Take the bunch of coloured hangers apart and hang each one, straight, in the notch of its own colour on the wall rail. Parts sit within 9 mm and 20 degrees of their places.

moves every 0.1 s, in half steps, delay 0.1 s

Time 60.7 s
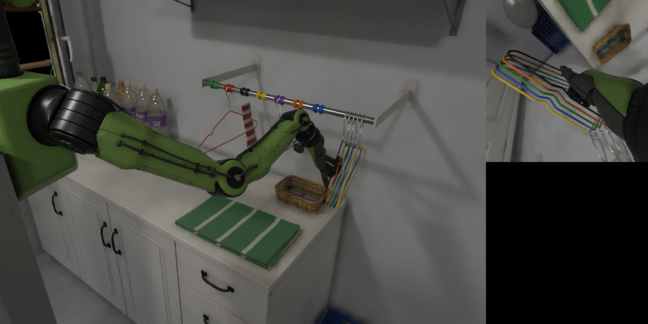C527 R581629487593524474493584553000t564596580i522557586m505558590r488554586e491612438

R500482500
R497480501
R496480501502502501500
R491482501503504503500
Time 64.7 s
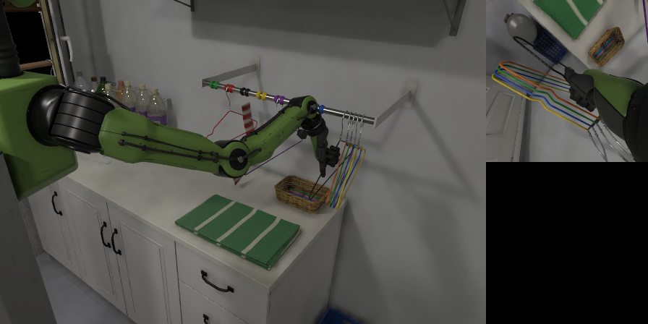C527 R580627489586538467484583554000t554600578i523549560m505549562r488547559e492603447

Ri500501497
R500500500500500500500i500501497m500501496r500501497
Rr500501497
R499502502499500502500i500501497m500501496r500501497
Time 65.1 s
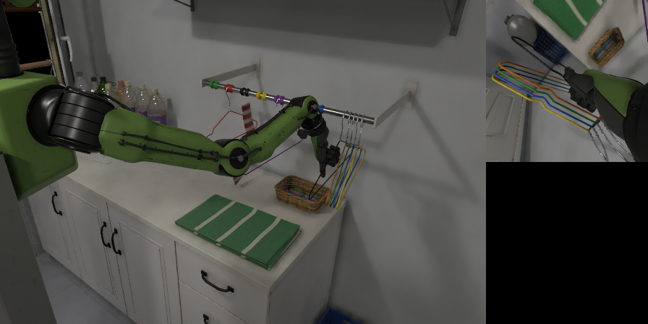C527 R580627489586539467484582554000t554600578i523548558m505547559r488546557e492602448

Rr500501497
Rm500501497r500501497
R502500501m500501497
R502500501499500502500m500501497r500501497
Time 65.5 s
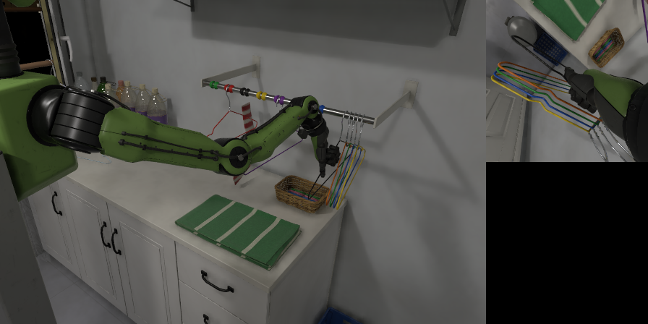C527 R580627489586539467483582554000t554600578i522547557m505546557r488545555e492602448

R500500500m500501497
R499502502m500502497r500501497
Rm500502497
Rr500501497
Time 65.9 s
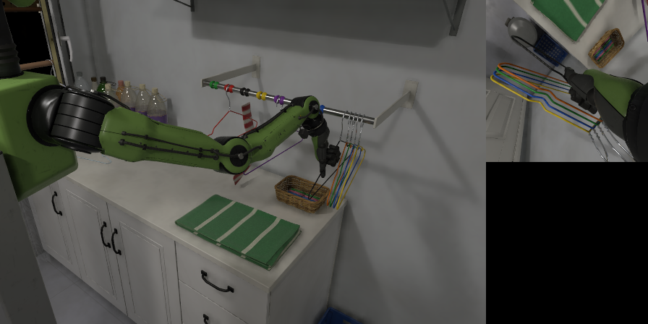C527 R580628489585540467482582554000t554600578i522547557m505545554r488544553e492601449

R500500500499500502500
Rr499501497
R499502502
Rr500501497
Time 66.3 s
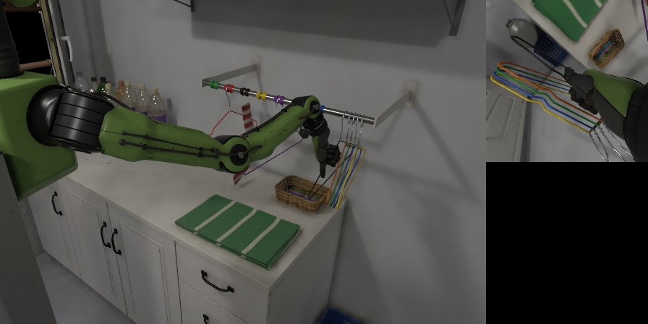C527 R580628489585541467482582554000t554600578i522547557m505545553r488543551e492600449

hold
Rr500501497
hold
R500500500499502502500r500502497
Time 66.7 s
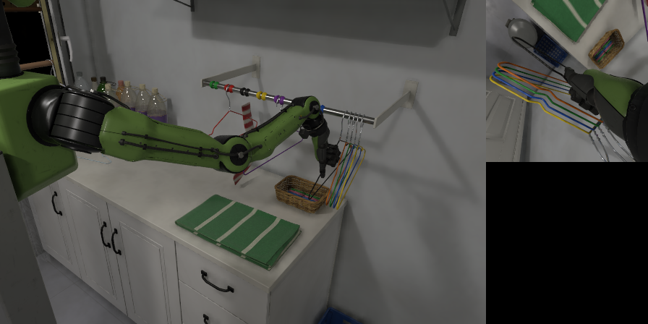C527 R580628489585541467482582554000t554600578i522547557m505545553r488542548e492600449

hold
R499500502500500500500
R497500501500500500500
hold
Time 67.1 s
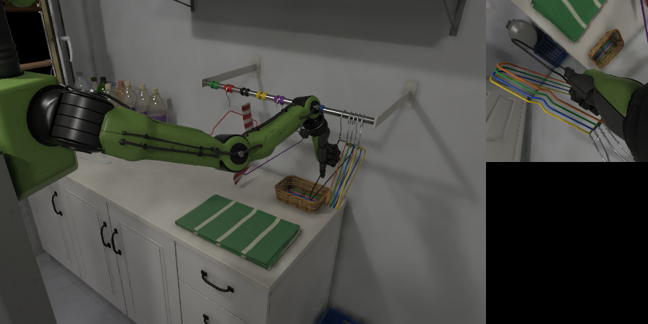C527 R580628490585542466481582554000t554600578i522547557m505545553r488542547e492600450

hold
R500500500
hold
hold
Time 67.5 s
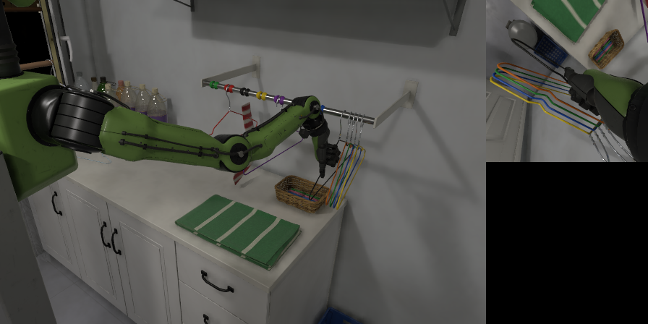C527 R580628489584542466481582554000t554600578i522547557m505545553r488542547e492600450

hold
R497494501
R495488502499500502500
R489488507501502504500
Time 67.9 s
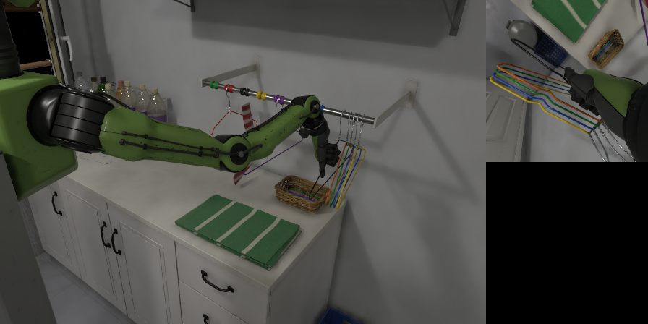C527 R580628490584542466481582554000t554600578i522547557m505545553r488542547e492600450

R481492512502502505500
R474496519503504503500
R469500521505504504500
R464502525506506506500
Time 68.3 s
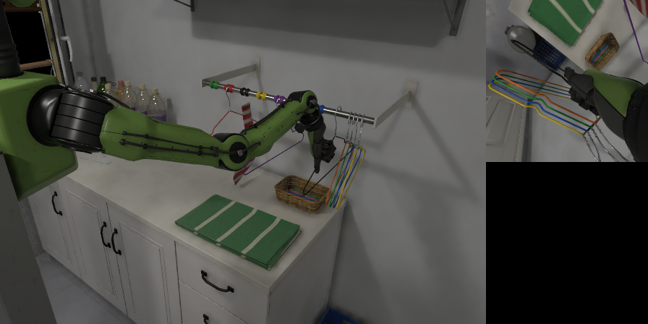C527 R575626492582545465480580556000t554600578i522547557m505545553r488542547e492600451

R461498527506506506500
R467488520504504506500
R475480512
R482474502502502501500
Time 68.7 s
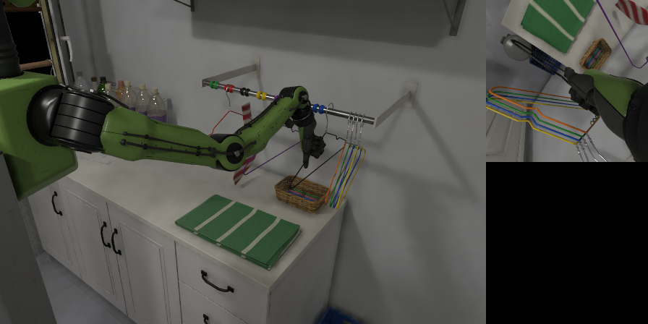C527 R568625497579550464478578559000t554600578i522547557m505545553r488542547e489601454

R488476492500502500500
R489478483499502497500
R486480480497502497500
R481486476497502497500
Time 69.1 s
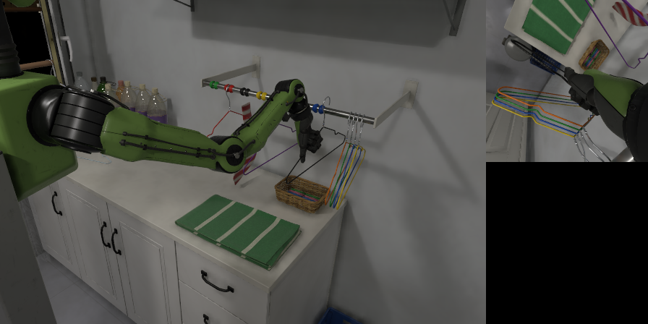C527 R565620495579548463480578559000t554600578i522547557m505545553r488542547e489602453

R478490473496504494500
R478496473499504491500
R481502476501504490500
R490502486
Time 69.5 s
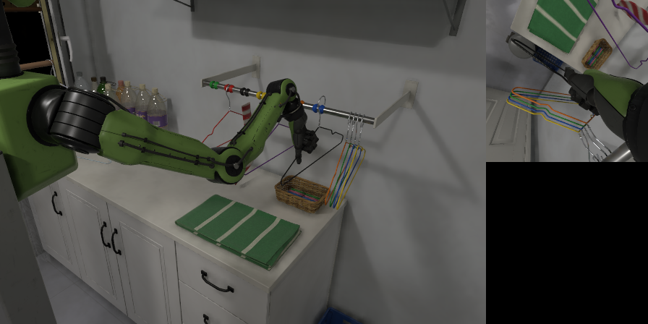C527 R560618490581544461485580559000t554600578i522547557m505545553r488542547e489608448

R498500495
R500500500
hold
R498502499
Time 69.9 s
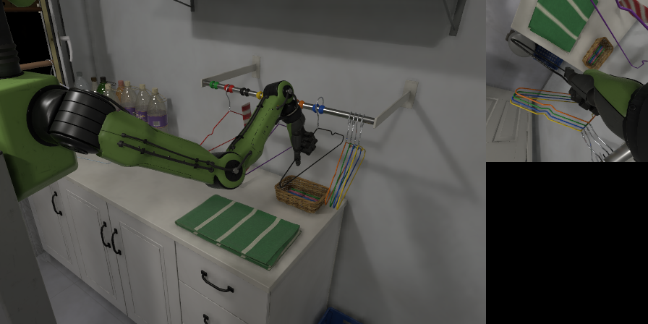C527 R560619489581543460487580559000t554600578i522547557m505545553r488542547e489610445

R494506498501500498500
R488514498501498498500
R481528500499498497500
R475540500499496497500
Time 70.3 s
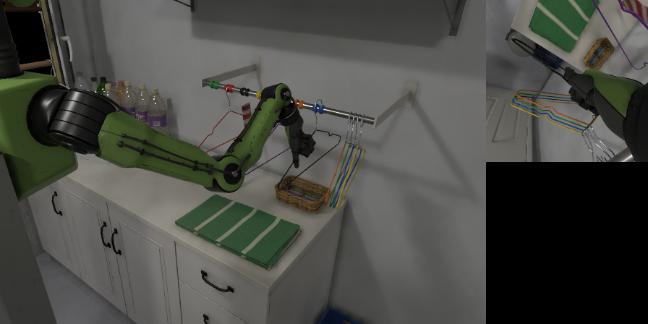C527 R558621488582542460488580559000t554600578i522547557m505545553r488542547e488612444

R463552498499496497500
R451562494501496496500
R443568488501494496500
R434572483501494498500
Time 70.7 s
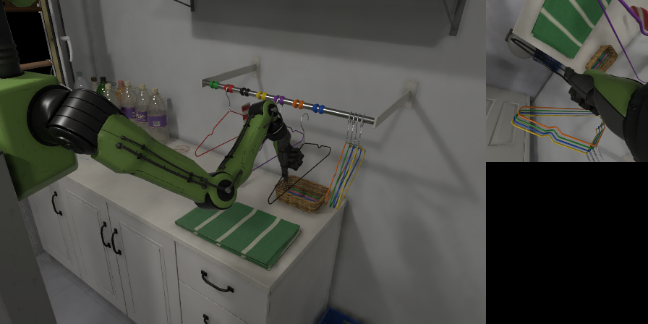C527 R550633488584540463488580558000t554600578i522547557m505545553r488542547e484621438

R426570481502494501500
R421568477503492503500
R419564476503492503500
R417560475504492506500
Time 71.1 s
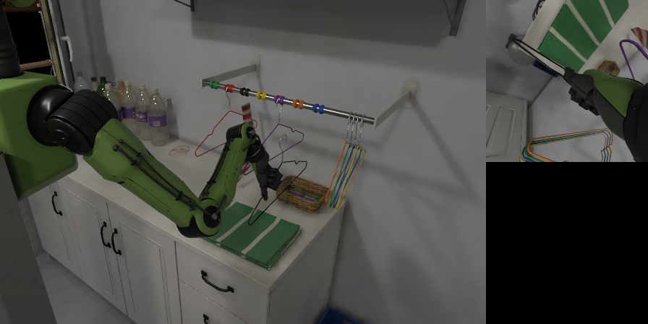C527 R533648483586541469484579559000t554600578i522547557m505545553r488542547e475633426

R416558475504492508500
R412556478506490508500
R409554481507488511500
R410550492509488512500
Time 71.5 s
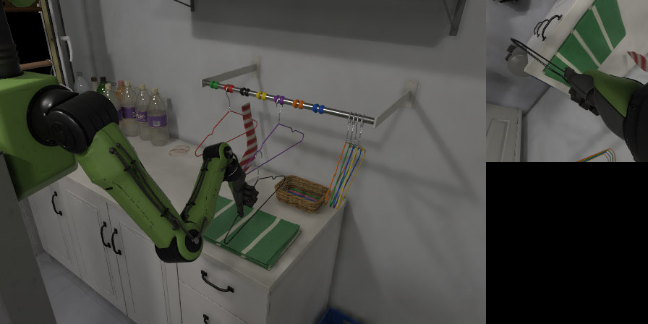C527 R515661478586546477475576560000t554600578i522547557m505545553r488542547e464641414

R415536519510488514500
R426516548511488517500r499502499
R450490576510490514500
R474470593509492512500
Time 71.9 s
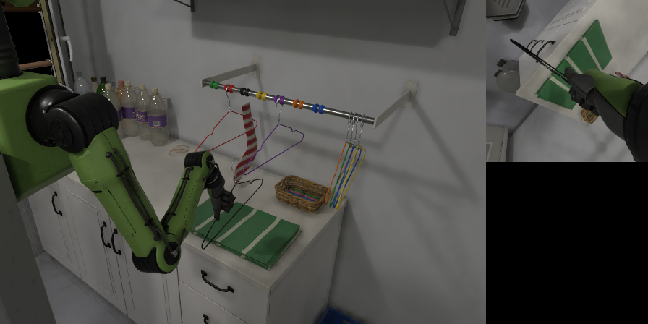C527 R498667484582557488462568563000t554600578i522547557m505545553r488542547e451647412

R493456599509496510500
R501450596510496508500
R504446592508496507500
R505442589508498507500
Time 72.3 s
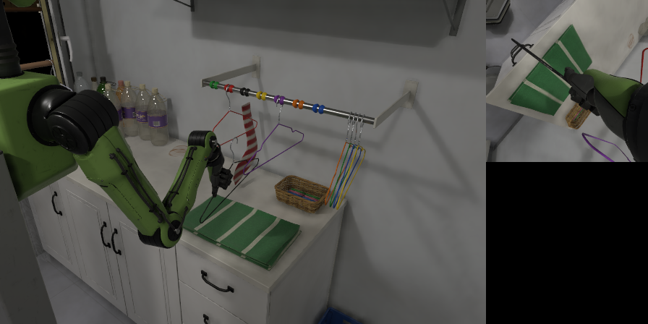C527 R497658505578562495455561566000t554600578i522547557m505545553r487542547e449645432

R505440589509498505500
R506440587509498505500
R505440582509498505500
R503438575509498503500
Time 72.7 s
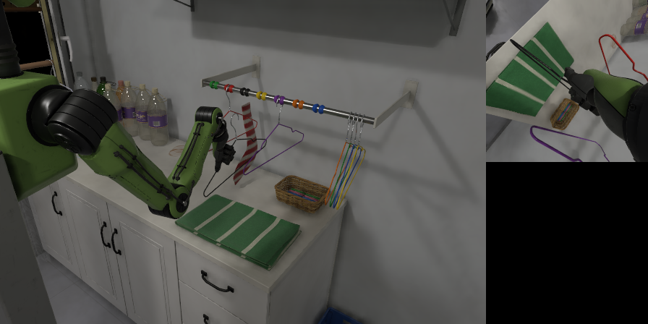C527 R498645524575566500452555568000t554600578i522547557m505545553r487542547e452637452

R502438566509500503500
R500442559509500503500
R498450548
R498460535506498502500
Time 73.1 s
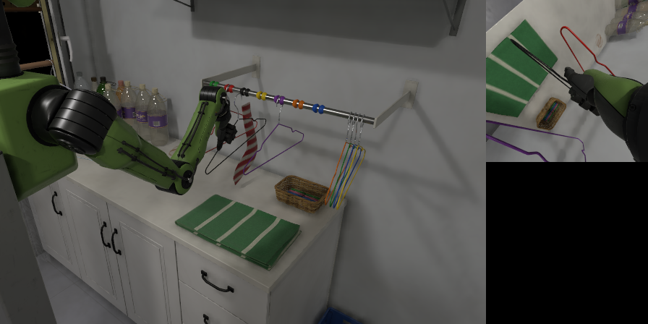C527 R499632538573568504450549571000t554600578i522547557m505545553r487542547e454626466

R498470525504500501500
R499480516
R499488508502500501500
hold
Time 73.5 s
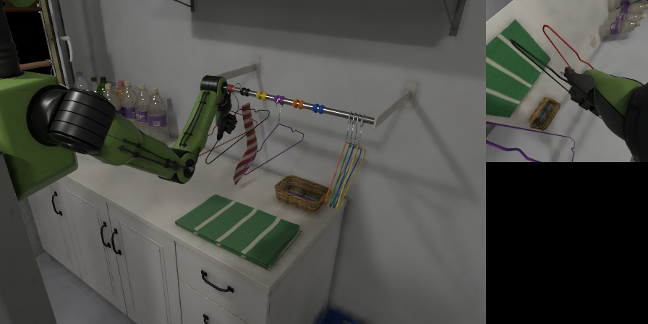C527 R499627543573568506450548572000t554600578i522547557m505545553r487542547e454621471

hold
hold
R502496505497498501500
R508492513493496502500
